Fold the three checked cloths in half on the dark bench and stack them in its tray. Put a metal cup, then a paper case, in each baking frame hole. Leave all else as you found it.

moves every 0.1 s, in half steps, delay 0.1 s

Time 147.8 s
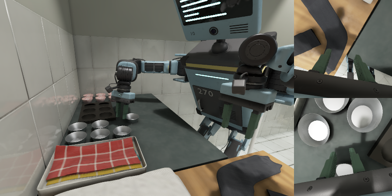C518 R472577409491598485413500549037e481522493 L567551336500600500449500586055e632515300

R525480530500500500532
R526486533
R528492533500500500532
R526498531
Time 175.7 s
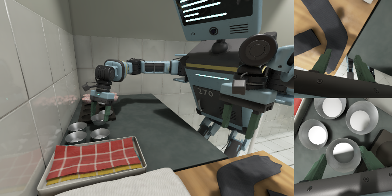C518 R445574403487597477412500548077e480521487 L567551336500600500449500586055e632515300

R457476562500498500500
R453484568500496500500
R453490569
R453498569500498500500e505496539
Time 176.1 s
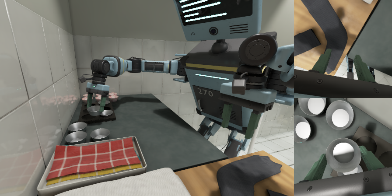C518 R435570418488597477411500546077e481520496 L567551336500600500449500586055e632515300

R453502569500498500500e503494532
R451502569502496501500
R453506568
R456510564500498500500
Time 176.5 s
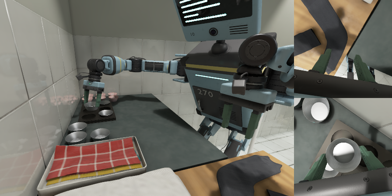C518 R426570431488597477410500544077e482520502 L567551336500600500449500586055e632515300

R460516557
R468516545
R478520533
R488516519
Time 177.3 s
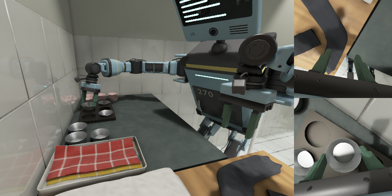C518 R417576444489597477410500544077e483523506 L567551336500600500449500586055e632515300

R500502500
R500506500500498500500
R500510500
R500514500
R500518500
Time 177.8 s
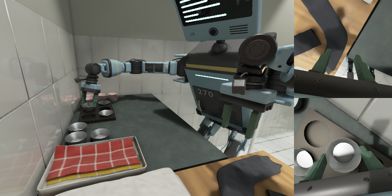C518 R417578444489597477410500543077e483524506 L567551336500600500449500586055e632515300

R500520500
R500518500e501502498
R500516500e502498501
R500510500
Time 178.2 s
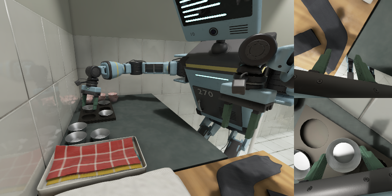C518 R417581444489597477410500543077e483525505 L567551336500600500449500586055e632514300

R500508500
hold
hold
hold
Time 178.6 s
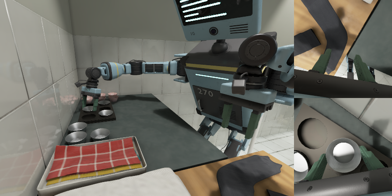C518 R417583444489597477410500543077e483525505 L567551336500600500449500586055e632515300

R500500500500500500522
hold
hold
hold
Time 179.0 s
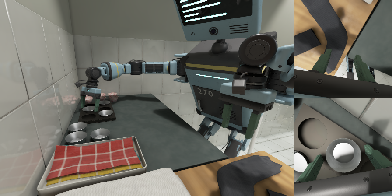C518 R417583444489597477410500543099e483525505 L567551336500600500449500586055e632515300

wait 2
R500492500
R502482501
R504466493
R509456484500500500503
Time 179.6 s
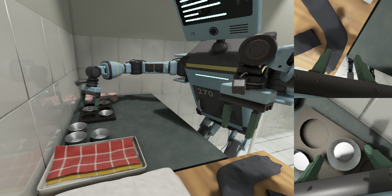C518 R418579444489597477410500543099e483524506 L567551336500600500449500586055e632515300

R522456461500502500500
R537462438
R547474418500502500500
R552482407500502500505e495486461
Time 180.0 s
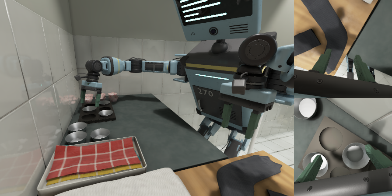C518 R423571434488597477410500544102e482521503 L567551336500600500449500586055e632515300

R555490404500502500500e492486450
R555494404500504500500
R555502406
R553500405500502500503
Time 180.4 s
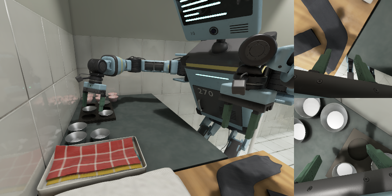C518 R436570410488597477411499546107e481519490 L567551336500600500449500586055e632515300

R555506404500502500500e502498436
R555508406498504499500e502496428
R551512413e506500431
R546516422500502500500
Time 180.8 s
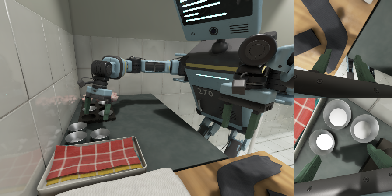C518 R448571390488597477412500548110e481519475 L567551336500600500449500586055e632515300

R538518436
R529520452
R515518471
R508516486
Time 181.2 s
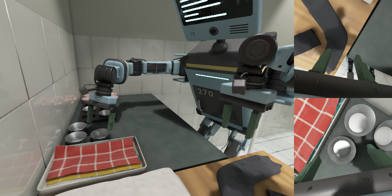C518 R454575379487597478413500549110e483521465 L567551336500600500449500586055e632515300

hold
hold
hold
hold
R500502500500498500500
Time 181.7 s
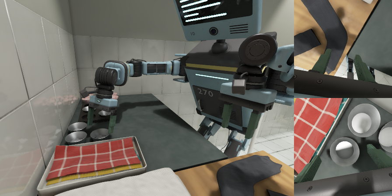C518 R455576379487597478413500549110e483522465 L567551336500600500449500586055e632515300

R500506500
R500512500500496500500
R498516499500492500500
R498520499500492500500
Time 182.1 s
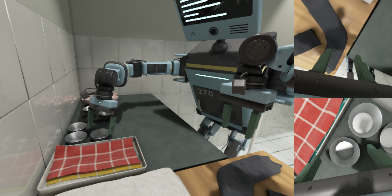C518 R455579379488597477411500546110e483523465 L567551336500600500449500586055e632515300

R500522500500494500500
R500520500
R500516500
R500512500
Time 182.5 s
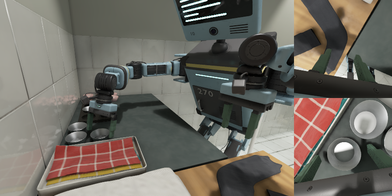C518 R454583379489597477410500543110e483525465 L567551336500600500449500586055e632515300

R500508500
R500504500
hold
hold
R500500500500500500496
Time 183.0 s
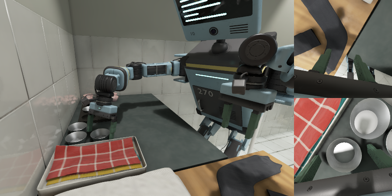C518 R454584379489597477410500543110e483526465 L567551336500600500449500586055e632515300

hold
R500500500500500500496
hold
R500500500500500500496
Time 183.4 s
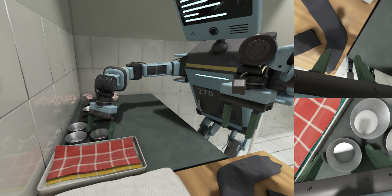C518 R454584379489597477410500543102e483526465 L567551336500600500449500586055e632515300

hold
R500500500500500500496
hold
R500500500500500500496
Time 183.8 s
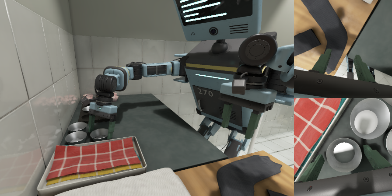C518 R454584379489597477410500543094e483526465 L567551336500600500449500586055e632515300

hold
R500500500500500500496
hold
R500500500500500500496
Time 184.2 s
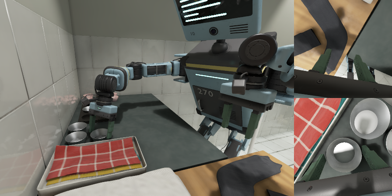C518 R454584379489597477410500543086e483526465 L567551336500600500449500586055e632515300

hold
R500500500500500500496
hold
R500500500500500500496
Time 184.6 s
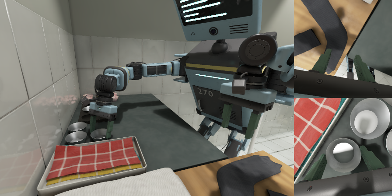C518 R454584379489597477410500543077e483526465 L567551336500600500449500586055e632515300

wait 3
R500494500
R499484502
R500470506e498480508
R498460514e495474515
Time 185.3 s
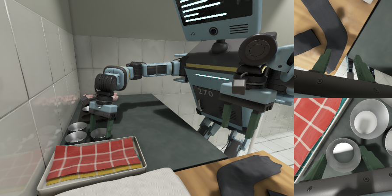C518 R454582379489597477410500543077e483524465 L567551336500600500449500586055e632515300

R492456533e492476535
R487462557e489482557
R482468576e489484574
R480478588
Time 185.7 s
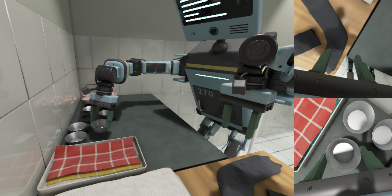C518 R453573388488597477410500543077e481519477 L567551336500600500449500586055e632515300

R479486592
R479490592
R479496594
R479498594
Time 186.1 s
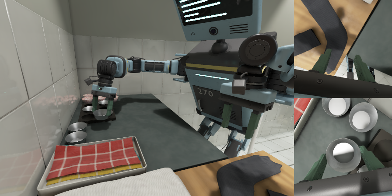C518 R449570405488597477410499543077e481519491 L567551336500600500449500586055e632515300

R479500594e513496577
R479504594e516496573
R479506592e519500570
R479508592
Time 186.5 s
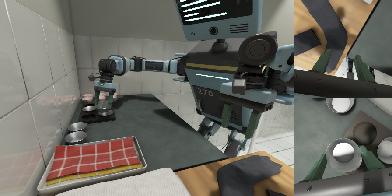C518 R444570426488597477410499543077e484519508 L567551336500600500449500586055e632515300

R479510586
R483514578
R486516563
R488518547
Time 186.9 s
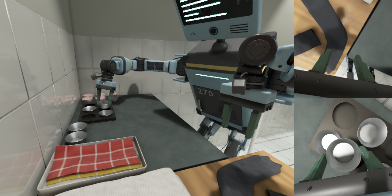C518 R440573446488597477410499543077e490521524 L567551336500600500449500586055e632515300

R492516527
R496514513
hold
hold
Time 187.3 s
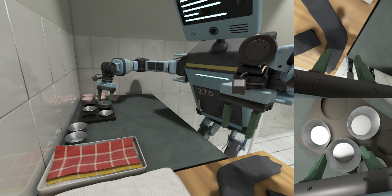C518 R439576452488597477410499543077e491522526 L567551336500600500449500586055e632515300

hold
R501502498
R500506500
R500510500
R500514500
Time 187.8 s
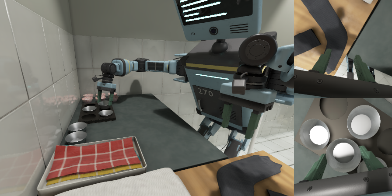C518 R439577451488597477410499543077e491522526 L567551336500600500449500586055e632515300

R500518500
R500520500
R500518500
R500516500
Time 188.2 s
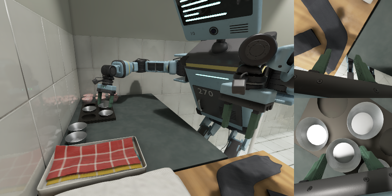C518 R439581451488597477410500543077e491524526 L567551336500600500449500586055e632515300

R500512500
R500508500
hold
hold
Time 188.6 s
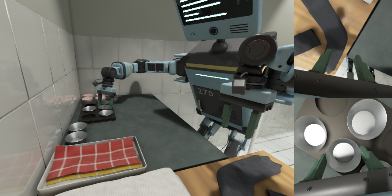C518 R439583451488597477410499543077e491524526 L567551336500600500449500586055e632515300

R500502500500500500522
hold
hold
hold
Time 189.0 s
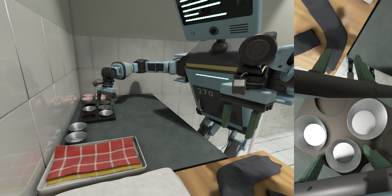C518 R439583451488597477410499543099e491524526 L567551336500600500449500586055e632515300

R500498500
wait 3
R500494500
R500484500
R500470494
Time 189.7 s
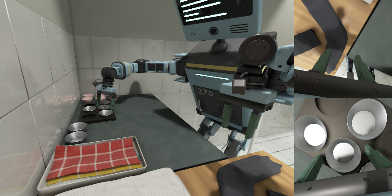C518 R439582451488597477410499543099e491524526 L567551336500600500449500586055e632515300

R499458483e495482490
R497456460498500501500
R496462434493502502500
R494472413491502504500
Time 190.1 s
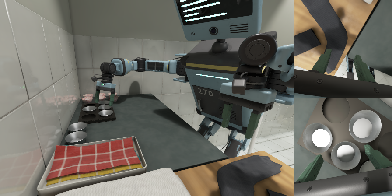C518 R438573445488596475410499543099e488521521 L567551336500600500449500586055e632514300

R491480402491502504500
R493486398490502505500
R493492398490502505500e480496432
R493496398490502505500
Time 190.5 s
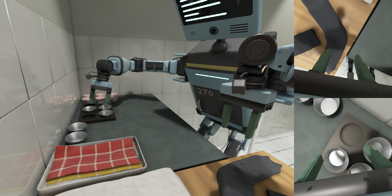C518 R436570424484594469411500545099e483521506 L567551336500600500449500586055e632515300

R493498398490502505497
R493502398490502505500
R493504398490502505500
R493506398490502505500
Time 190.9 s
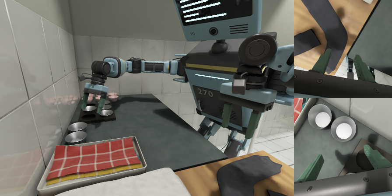C518 R435570402481591463411500546096e480522488 L567551336500600500449500586055e632515300

R492508400490502505500e503504413
R494510407492502506500
R494512415492502506500
R495518432
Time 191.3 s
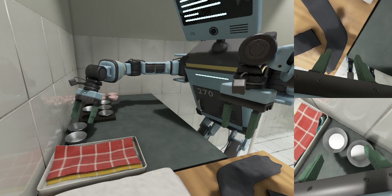C518 R433571381477587457412500548096e482524470 L567551336500600500449500586055e632515300

R496518451
R498516470
R500514487
R499508496
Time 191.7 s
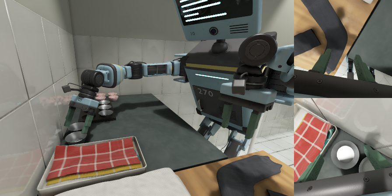C518 R432575371476587456412500548096e484526462 L567551336500600500449500586055e632515300

hold
hold
hold
R499502502
R499506502
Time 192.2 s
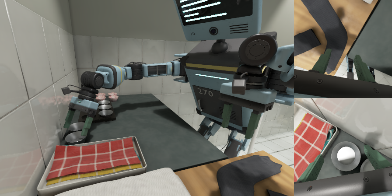C518 R432576371476587456412500548096e484526461 L567551336500600500449500586055e632515300

R500512500
R498516499
R498520499
R500522500
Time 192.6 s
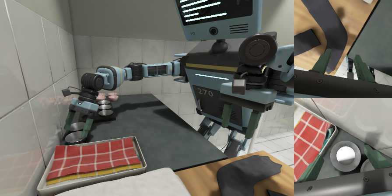C518 R432579371476587456412500548096e484528461 L567551336500600500449500586055e632515300

R501520498
R501518498
R500512500
R500508500
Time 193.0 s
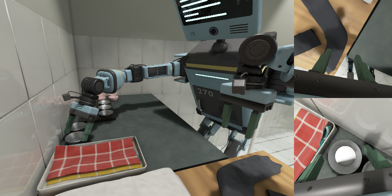C518 R432583371476587456412500548096e485530461 L567551336500600500449500586055e632515300

R500504500
hold
hold
R500500500500500500496
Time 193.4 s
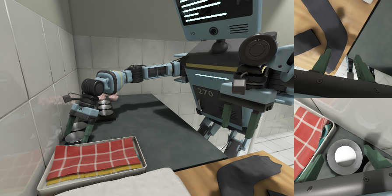C518 R432584371476587456412500548096e485530461 L567551336500600500449500586055e632515300

hold
R500500500500500500496
hold
R500500500500500500496
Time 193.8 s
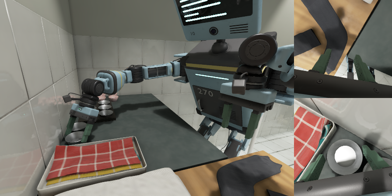C518 R432584371476587456412500548089e485530461 L567551336500600500449500586055e632515300

hold
R500500500500500500496
hold
R500500500500500500496
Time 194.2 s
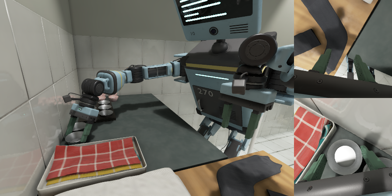C518 R432584371476587456412500548081e485530461 L567551336500600500449500586055e632515300

hold
R500500500500500500496
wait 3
R500494500
R500484500
R503470505
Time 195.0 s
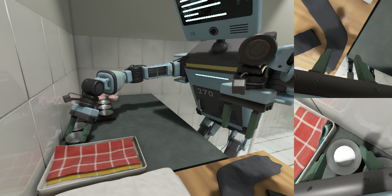C518 R432583371476587456412500548077e485529461 L567551336500600500449500586055e632515300

R503458511e492472519
R500450529
R498452549
R493462573501498498500
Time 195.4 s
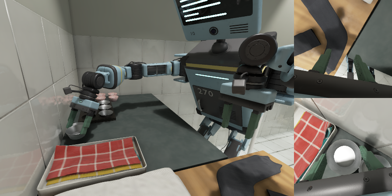C518 R432575374476586456412500548077e483525465 L567551336500600500449500586055e632515300

R489474586501496498500
R485488594500496500500
R483496593500496500500
R483502593e502500580
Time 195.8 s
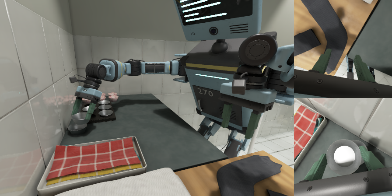C518 R430569391477586456411500546077e481523483 L567551336500600500449500586055e632515300

R483508593501496498500e507500577
R483512587e510502572
R486518577500498500500e511508562
R488520561500498500500e509508546
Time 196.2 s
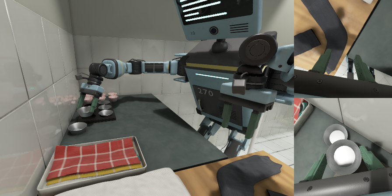C518 R426571413478587455410500544077e482524503 L567551336500600500449500586055e632515300

R491520545
R495520526
R497516512
hold
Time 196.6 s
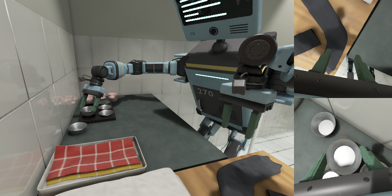C518 R425575422478587455410500543077e484526508 L567551336500600500449500586055e632515300

hold
hold
R500502500
R500506500
R500510500
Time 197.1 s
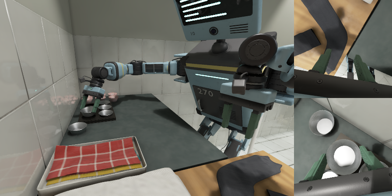C518 R425576422478587455410500543077e484526508 L567551336500600500449500586055e632515300

R500514500
R500520500
R500522500
R500520500
